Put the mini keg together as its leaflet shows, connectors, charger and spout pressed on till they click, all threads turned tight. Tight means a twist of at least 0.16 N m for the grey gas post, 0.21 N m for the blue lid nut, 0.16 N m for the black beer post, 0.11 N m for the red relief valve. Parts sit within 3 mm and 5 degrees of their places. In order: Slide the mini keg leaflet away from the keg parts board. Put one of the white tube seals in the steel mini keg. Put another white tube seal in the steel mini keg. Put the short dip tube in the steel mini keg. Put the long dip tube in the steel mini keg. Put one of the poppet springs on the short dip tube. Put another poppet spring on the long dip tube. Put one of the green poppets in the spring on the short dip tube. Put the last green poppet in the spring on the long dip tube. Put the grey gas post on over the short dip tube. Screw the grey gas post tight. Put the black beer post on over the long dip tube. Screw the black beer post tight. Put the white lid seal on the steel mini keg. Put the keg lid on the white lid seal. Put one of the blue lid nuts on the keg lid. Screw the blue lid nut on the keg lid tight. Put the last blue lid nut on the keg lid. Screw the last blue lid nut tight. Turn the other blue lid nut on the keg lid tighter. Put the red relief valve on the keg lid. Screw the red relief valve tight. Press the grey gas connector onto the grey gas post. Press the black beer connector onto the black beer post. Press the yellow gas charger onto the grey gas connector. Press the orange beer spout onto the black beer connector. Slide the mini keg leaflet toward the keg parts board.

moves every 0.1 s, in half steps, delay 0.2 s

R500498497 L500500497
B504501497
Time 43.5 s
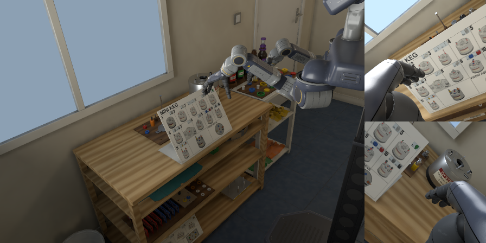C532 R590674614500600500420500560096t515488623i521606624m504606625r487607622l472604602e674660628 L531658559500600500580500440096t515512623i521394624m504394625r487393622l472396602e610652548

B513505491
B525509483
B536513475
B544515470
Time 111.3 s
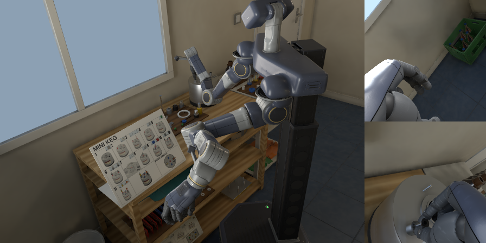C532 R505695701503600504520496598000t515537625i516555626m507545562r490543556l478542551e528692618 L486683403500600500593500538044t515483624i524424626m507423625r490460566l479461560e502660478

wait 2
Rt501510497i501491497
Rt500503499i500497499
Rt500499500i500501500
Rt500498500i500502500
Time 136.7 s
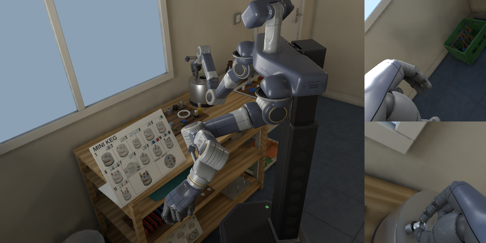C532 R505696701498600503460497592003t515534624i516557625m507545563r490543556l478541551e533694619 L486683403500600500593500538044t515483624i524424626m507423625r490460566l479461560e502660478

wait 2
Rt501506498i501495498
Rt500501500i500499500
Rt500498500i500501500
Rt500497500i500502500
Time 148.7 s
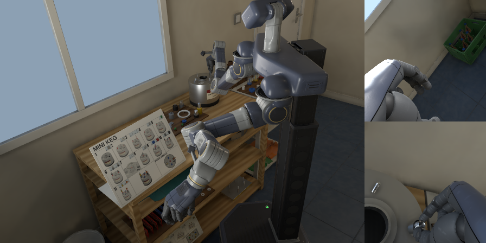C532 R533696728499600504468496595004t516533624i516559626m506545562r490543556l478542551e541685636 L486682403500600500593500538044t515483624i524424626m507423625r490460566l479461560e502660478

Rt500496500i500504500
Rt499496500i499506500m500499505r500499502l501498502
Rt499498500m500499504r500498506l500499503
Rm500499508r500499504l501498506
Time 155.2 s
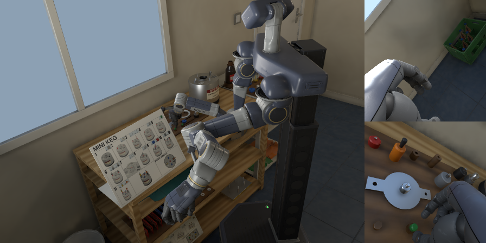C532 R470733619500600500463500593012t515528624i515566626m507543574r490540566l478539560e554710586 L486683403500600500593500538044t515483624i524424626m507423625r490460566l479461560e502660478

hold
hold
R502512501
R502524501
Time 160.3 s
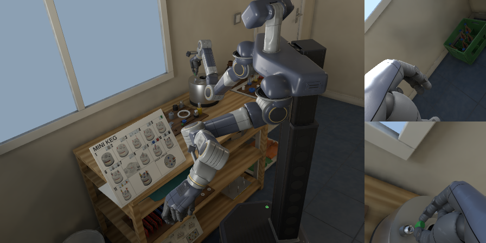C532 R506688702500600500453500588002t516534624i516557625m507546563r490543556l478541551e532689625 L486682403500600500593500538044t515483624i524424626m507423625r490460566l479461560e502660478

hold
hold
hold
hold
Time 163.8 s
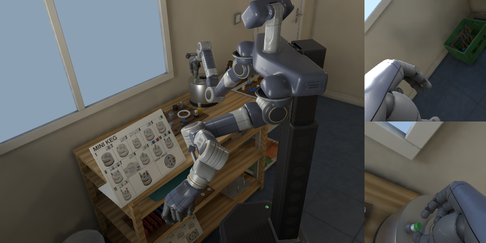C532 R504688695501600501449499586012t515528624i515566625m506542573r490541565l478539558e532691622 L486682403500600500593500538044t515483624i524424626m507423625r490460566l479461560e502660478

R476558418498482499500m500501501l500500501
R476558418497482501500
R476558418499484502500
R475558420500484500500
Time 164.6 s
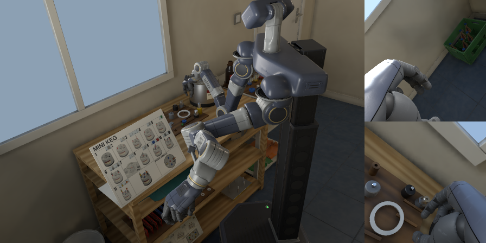C532 R491713657500600501428500569012t515528624i515566625m506544574r490540566l479539560e549708595 L486683403500600500593500538044t515483624i524424626m507423625r490460566l479461560e502660478

R475558420500482500500
R475556420499484502500
R477552426497484501500
R479546435497486501500
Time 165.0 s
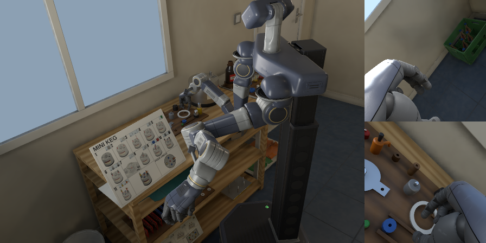C532 R486725642500600501421499561012t515528624i515566625m506544574r490540566l479539560e562711587 L486683403500600500593500538044t515483624i524424626m507423625r490460566l479461560e502660478

R486534454499490502500
R492522470500494500500
R497512483
R499506493500498500500
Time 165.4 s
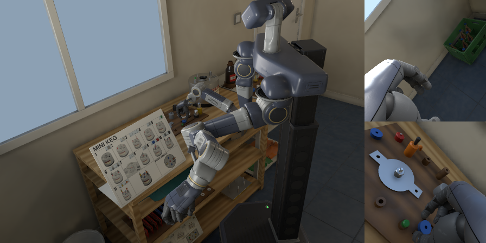C532 R482733630500600500416500554012t515528624i515566625m506544574r490540566l479539560e568712584 L486683403500600500593500538044t515483624i524424626m507423625r490460566l479461560e502660478

R501502498
hold
hold
hold
hold
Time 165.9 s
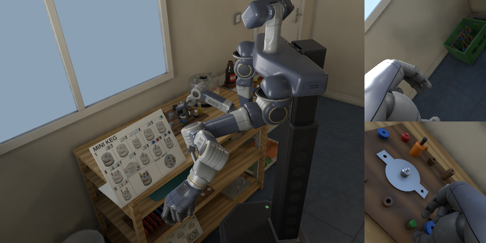C532 R482733630500600500415500553012t515528624i515566625m506544574r490540566l479539560e569712584 L486683403500600500593500538044t515483624i524424626m507423625r490460566l479461560e502660478

hold
R501498503
hold
R502500501
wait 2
R500498500500506500500
R500498500500514500500
R498500499499524502500
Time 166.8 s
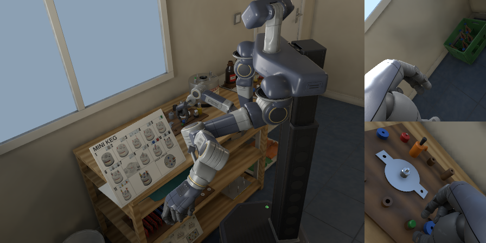C532 R482733630500600500416500555012t515528624i515566625m506544574r490540566l479539560e569712584 L486683403500600500593500538044t515483624i524424626m507423625r490460566l479461560e502660478

R498500499499530502500
R496498498500530500500
R496498498500526500500
R498500499500520500500
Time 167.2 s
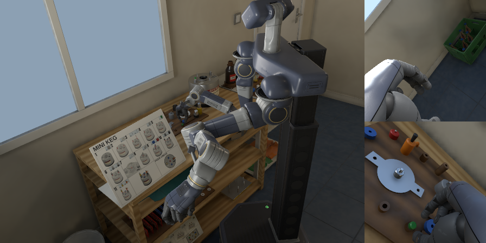C532 R482733630499600500427500569012t515528624i515566625m506544574r490540566l479539560e568712585 L486683403500600500593500538044t515483624i524424626m507423625r490460566l479461560e502660478

R501500498500514500500
hold
R502500501500502500500
hold
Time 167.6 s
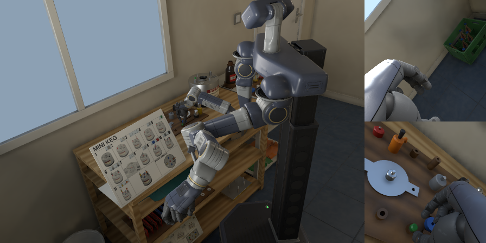C532 R481733629499600500437500578012t515528624i515566625m506544574r490540566l479539560e567712585 L486683403500600500593500538044t515483624i524424626m507423625r490460566l479461560e502660478

hold
hold
R502500501500506500500
R502504501500510500500
R500512500500512500500
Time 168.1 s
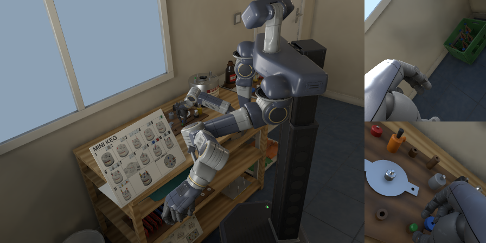C532 R481734630500600500440500580012t515528624i515566625m506544574r490540566l479539560e567712585 L486683403500600500593500538044t515483624i524424626m507423625r490460566l479461560e502660478

R500520500500510500500
R502522501500506500500
R503518499
R503512499
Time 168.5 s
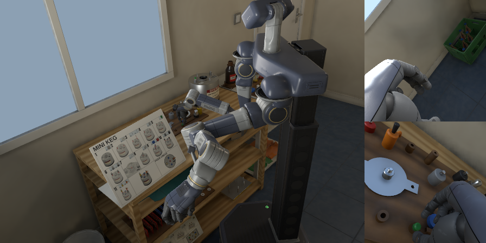C532 R481737630500600500445500583012t515528624i515566625m506544574r490540566l479539560e567712585 L486683403500600500593500538044t515483624i524424626m507423625r490460566l479461560e502660478

R502506501
hold
hold
R502500501
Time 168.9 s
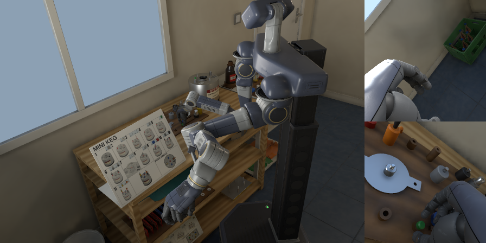C532 R481739629500600500445500583012t515528624i515566625m506544574r490540566l479539560e568712585 L486683403500600500593500538044t515483624i524424626m507423625r490460566l479461560e502660478

hold
Rt500504500i500496500
Ri500495500
Rt500504500i500495500
Rt499504500i500495500
Rt500504500i501495500
Rt500504500i501495500
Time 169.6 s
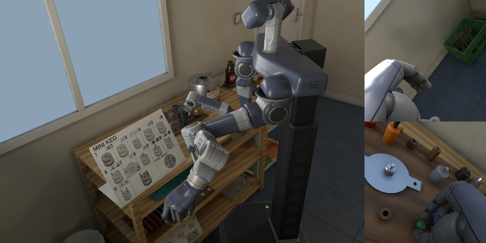C532 R481739629500600500445500583005t515532624i516561626m506544574r490540566l479539560e568712585 L486683403500600500593500538044t515483624i524424626m507423625r490460566l479461560e502660478

Rt500501499i500497499
Rt501505498i501493497m500500499r500501499l500500499
Rt501510497i501490496m500500497r500500497l501500497
Rt501511497i502490497
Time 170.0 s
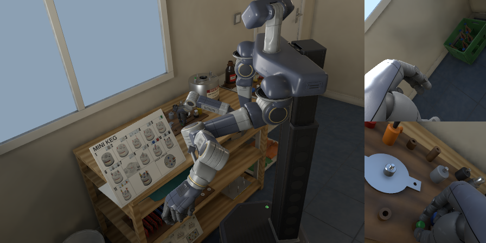C532 R481739629500600500445500583003t515533624i516558625m506544574r490540566l478539560e568712585 L486683403500600500593500538044t515483624i524424626m507423625r490460566l479461560e502660478

Rm500500497r500500497l501501497
Ri502490497m500500497r500500497l501500498
Rm500500497r500500497l500500498
Rm500500497r500500497l500500498
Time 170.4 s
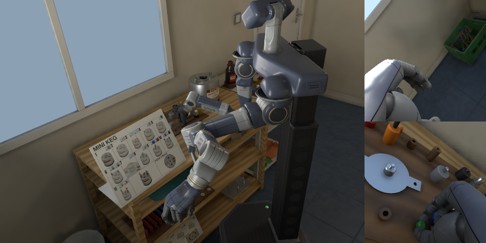C532 R481739629500600500445500583001t515535624i516558626m506544571r490540563l479540556e568712585 L486683403500600500593500538044t515483624i524424626m507423625r490460566l479461560e502660478

hold
R502496501m500500497r500501497l500501498
R502482501
R504462502m500500497r500501498l500501498
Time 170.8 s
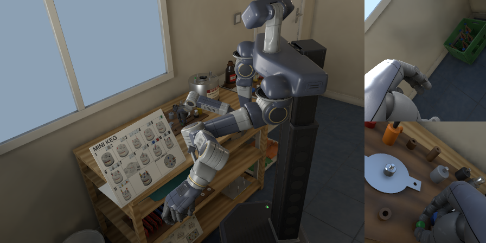C532 R481739629500600500445500583002t515535624i517558625m506544567r490540559l479540554e567712585 L486683403500600500593500538044t515483624i524424626m507423625r490460566l479461560e502660478

R504436506
R508416512500502500500
R516410527t502510497i501490496m500501498r500501499l500501499
R526410545500504500500
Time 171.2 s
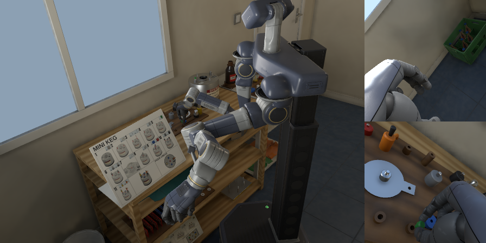C532 R481729630500600500445500584002t515534624i517558625m507544564r490541557l478541552e562711586 L486683403500600500593500538044t515483624i524424626m507423625r490460566l479461560e502660478

R535422562
R541436574498504499500r499501499
R546452583498506499500
R550462589500508500500
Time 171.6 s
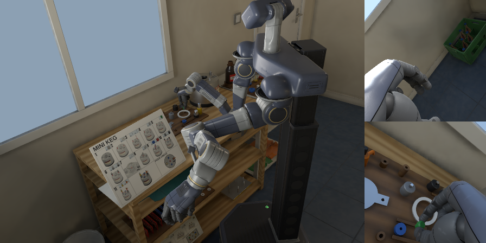C532 R488709643499600500448500585002t516534624i516557625m507545563r490542556l478542551e551710590 L486683403500600500593500538044t515483624i524424626m507423625r490460566l479461560e502660478

R551468590501508498500
R551468590501506498500
R550468591502506501500
R550470591502508501500
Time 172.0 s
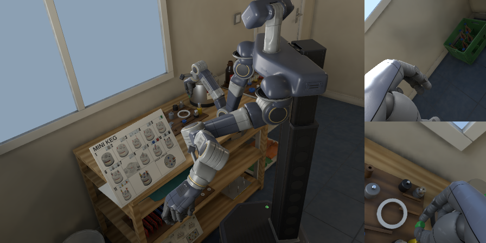C532 R497702661500600500452501588002t516534624i516557625m507545563r490542556l478542551e543706599 L486683403500600500593500538044t515483624i524424626m507423625r490460566l479461560e502660478

R551470590500508500500
R551468590500506500500
R551468590502506501500e489466567
R551468590502508501500e496464566
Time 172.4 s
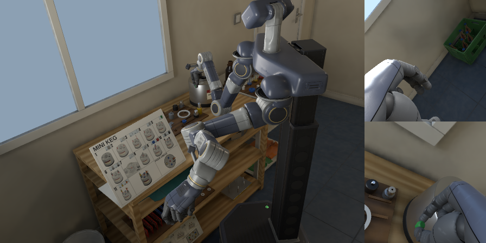C532 R509695683500600499457501590002t516534624i516557625m507545563r490542556l478542551e537700612 L486683403500600500593500538044t515483624i524424626m507423625r490460566l479461560e502660478

R551468590502508501500
R551468590502506501500
R551468590501506498500
R550468589503508499500
